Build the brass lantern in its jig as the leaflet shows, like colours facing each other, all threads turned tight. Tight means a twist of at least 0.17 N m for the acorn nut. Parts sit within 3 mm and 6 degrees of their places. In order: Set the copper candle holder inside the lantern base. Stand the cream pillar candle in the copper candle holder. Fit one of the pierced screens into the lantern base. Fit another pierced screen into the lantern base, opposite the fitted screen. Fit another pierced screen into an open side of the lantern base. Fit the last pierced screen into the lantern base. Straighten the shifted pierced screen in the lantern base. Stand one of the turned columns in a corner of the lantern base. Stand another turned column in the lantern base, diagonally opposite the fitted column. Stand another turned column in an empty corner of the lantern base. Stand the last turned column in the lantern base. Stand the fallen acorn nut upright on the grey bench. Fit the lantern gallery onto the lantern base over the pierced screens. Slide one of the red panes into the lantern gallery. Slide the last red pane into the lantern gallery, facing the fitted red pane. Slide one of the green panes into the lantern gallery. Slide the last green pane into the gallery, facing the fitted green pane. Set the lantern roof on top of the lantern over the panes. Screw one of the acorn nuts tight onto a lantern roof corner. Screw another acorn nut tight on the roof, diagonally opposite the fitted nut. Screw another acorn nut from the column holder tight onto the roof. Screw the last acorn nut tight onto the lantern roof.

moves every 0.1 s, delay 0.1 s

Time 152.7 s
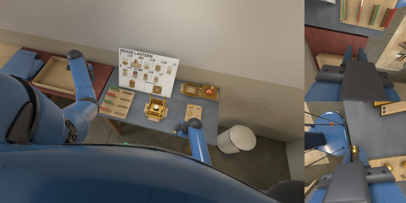C563 R540729307477597506524499597024e556650226 L400693383499600500474500404022e431634309

R502499503497491484500
R502499503498492484500
R502499503499492483500
R502498504499491483500
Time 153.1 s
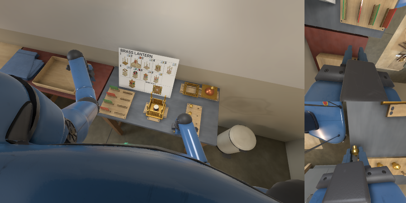C563 R541728308501600500509500600024e556651232 L400693383499600500474500404022e431634309

R502497504499491483500
R502498504500492484500
R502498504501492484500
R502497505502491483500
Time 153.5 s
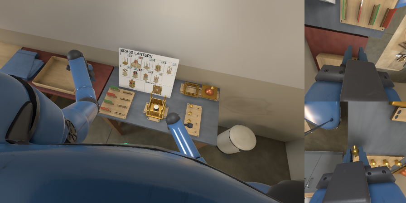C563 R542728310527596501496500600024e554651237 L400693383499600500474500404022e431634309

R502497505502491483500
R501498506502491484500
R501499506503492484500
R501503504503493487500
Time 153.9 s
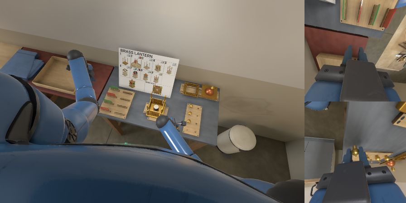C563 R543727312551586509482500598024e550650241 L400693383499600500474500404022e431634309

R500506503502494490500
R500505502502497495500
hold
R501500499500500500500
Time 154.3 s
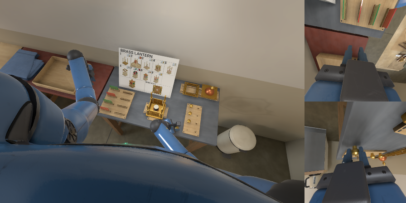C563 R543729314562576517474500596024e547649244 L400693383499600500474500404022e431634309

hold
hold
hold
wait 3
R499501500499500501500
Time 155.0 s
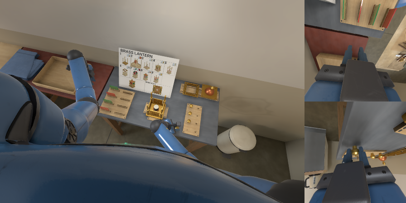C563 R543729314562576517474500596024e547650244 L400693383500600500474500404022e431634309

R499503500499501503500
R499505500499501503500
R499505499
R500504499
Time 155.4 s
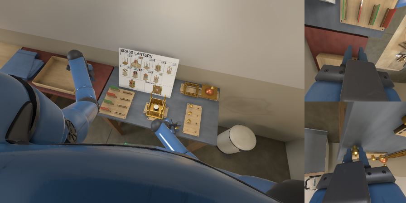C563 R543730314560579516475500597024e547649245 L400693383499600500474500404022e431634309

hold
R500500500
hold
hold
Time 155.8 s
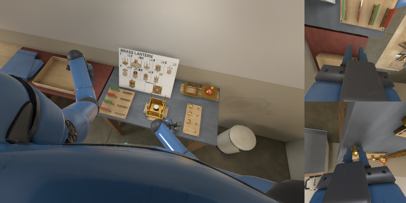C563 R543730314560579516475500597024e547649245 L400693383500600500474500404022e431634309

hold
hold
hold
R500500499500500500510
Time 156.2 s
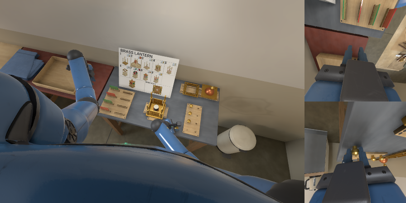C563 R543730314560579516475500597024e547649245 L400693383499600500474500404022e431634309

hold
hold
hold
hold
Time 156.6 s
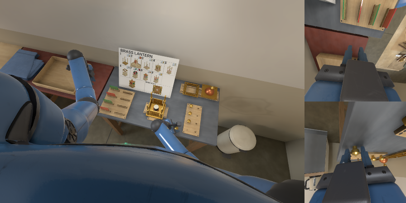C563 R543730314560579516475500597034e547649245 L400693383499600500474500404022e431634309

hold
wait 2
R500489500
R501478500
R507473502500502502500
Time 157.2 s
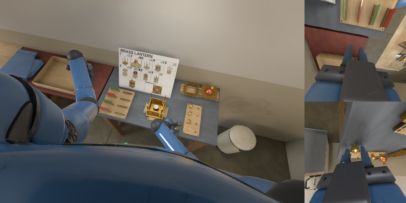C563 R543727314560579516475500597034e548650244 L400693383500600500474500404022e431634309

R516473504499505504483
R530481507498509508500
R541491511498512511500
R546497514499514512500
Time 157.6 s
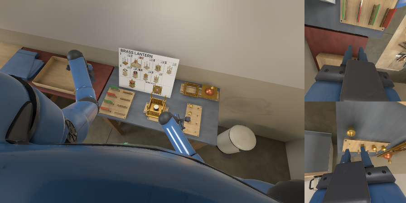C563 R553718316553585508485500599034e552650240 L400693383500600500474500404022e431634309

R545499516499514512500
R542499518500514512500
R540499522501514512500
R538499526501513512500
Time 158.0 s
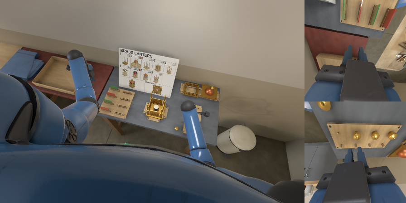C563 R572717324536593497507500600017e554650245 L400693383500600500474500404022e431634309

R536499529502513512500
R533499533503514511500
R530499537503514511500
R529498539504514512500
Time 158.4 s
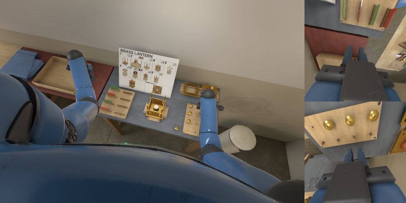C563 R588717338517598495527500596017e561646261 L400693383500600500474500404022e431634309

R528499538505513511500
R521503529504510508500
R512507518503506505500
R505506507502503502500
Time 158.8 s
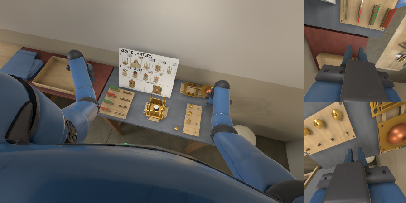C563 R598718352502600499544500590017e571636279 L400693383499600500474500404022e431634309

R501502501
R500499500500500500500
R500499500
hold
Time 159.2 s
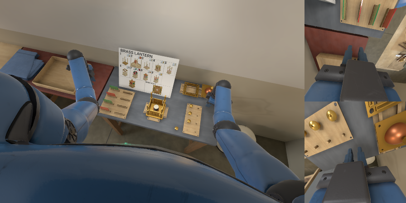C563 R599719353500600500545500589017e574633283 L400693383500600500474500404022e431634309

B500500501
B504500511
B510499528
B515499544
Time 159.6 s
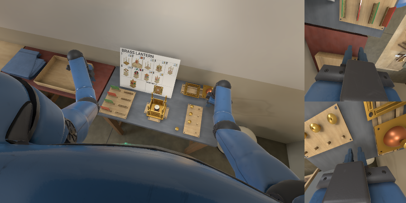C563 R599719354500600500545500589017e574633282 L399693383499600500474500404022e431634310

B518499551
B518500550
B514500540
B507500523
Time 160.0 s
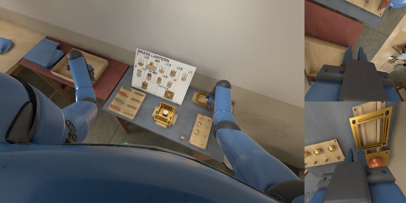C564 R599719353500600499545500589017e574633279 L400693382499600500474500404022e432634308

hold
hold
hold
hold
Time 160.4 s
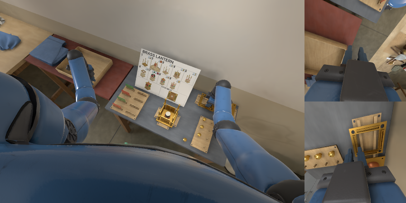C563 R599719353500600500545500589017e574633283 L400693383500600500474500404022e431634310

hold
hold
hold
hold
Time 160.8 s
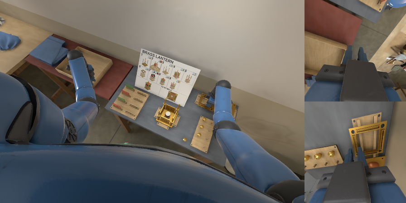C563 R599719353500600499545500589017e574633282 L400693382500600500474500404022e431634308

hold
hold
hold
hold
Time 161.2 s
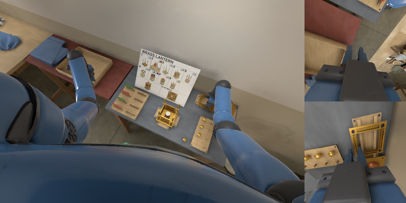C563 R599719353500600500545500589017e573633283 L400693383499600500474500404022e431634310

hold
hold
R500493500
R500489500
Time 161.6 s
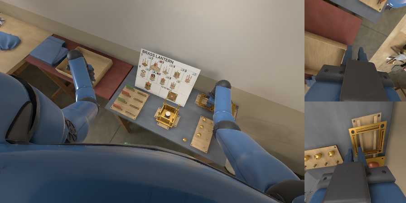C563 R599719353500600499545500589017e574633282 L400693383499600500474500404022e431634309

R500495501
R500504501
hold
hold
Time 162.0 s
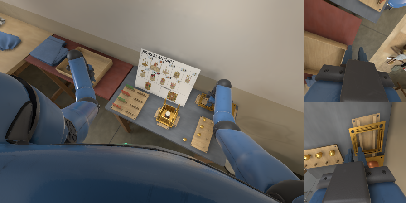C563 R599718354500600500545500589017e573633283 L400693383499600500474500404022e431634309

hold
R500500499
L500500499
R500505499e500506499 L500504500e500505500
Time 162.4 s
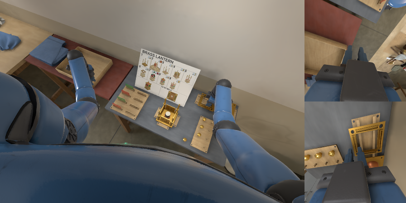C563 R599718354500600500545500589017e573633283 L400693383499600500474500404022e431634309

R500512500e500513499 L500511500e500512500
R500515500e500517499 L500515500e500516500
R500512501e500514499 L500513500e500513500
L500506500
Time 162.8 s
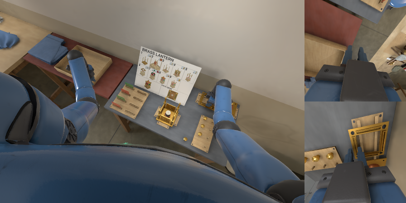C563 R599718353500600500545500589017e573633282 L400693383500600500474500404022e431633309

hold
hold
hold
hold
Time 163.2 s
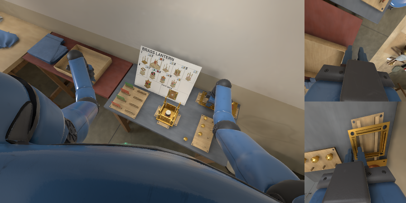C563 R599718354500600500545500589017e573633283 L400693383499600500474500404022e431634309

hold
hold
hold
hold
R500506500
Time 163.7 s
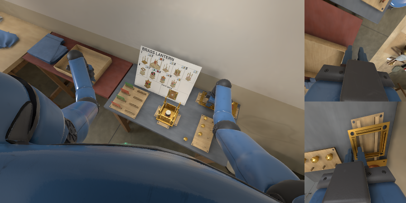C563 R599718354500600500545500589017e573633282 L400693383499600500474500404022e431634309

R500512500501499500500
R500513500
R500512500
hold
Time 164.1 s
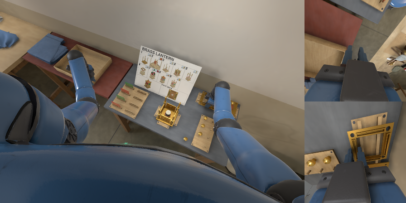C563 R599723354500600500544500590017e574632284 L400693383499600500474500404022e431634309

R500501500
hold
R500500499500500500483
hold
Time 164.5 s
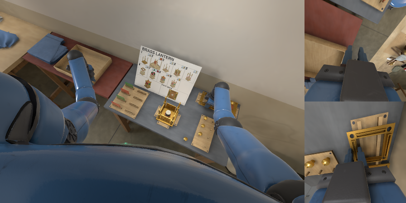C563 R599724354500600500544499590017e574631285 L400693383499600500474500404022e431634309

hold
hold
hold
hold
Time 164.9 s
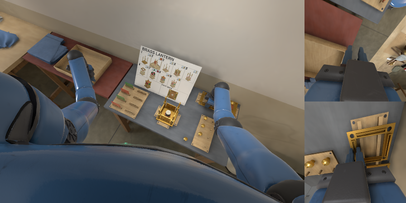C563 R599724354500600500544499590010e574631285 L400693383499600500474500404022e431634309

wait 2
R500498500 L500497500
R500493500e501492501 L500492500e500493500
R500487500e501486502 L500488500e500487500
R500487501e500488501 L500490499e500489500
R500493500
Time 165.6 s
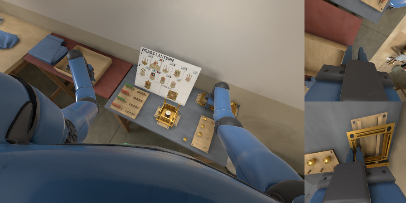C563 R599724353500600500544500590010e574631285 L400693383499600500474500404022e431634309

hold
hold
hold
hold
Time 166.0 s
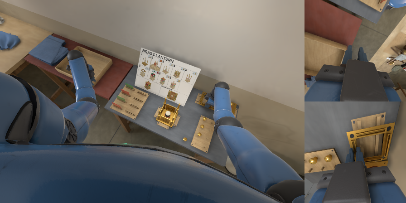C563 R599724354500600500544500590010e575631285 L400693383499600500474500404022e431634309

R500488500
R500475500
R500461499
R498450498
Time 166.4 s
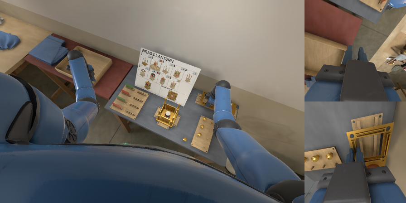C563 R599719354500600500544500590010e573633282 L400693383499600500474500404022e431634309

R492447494
R484450488501500500500
R474461481
R464472475501500500500
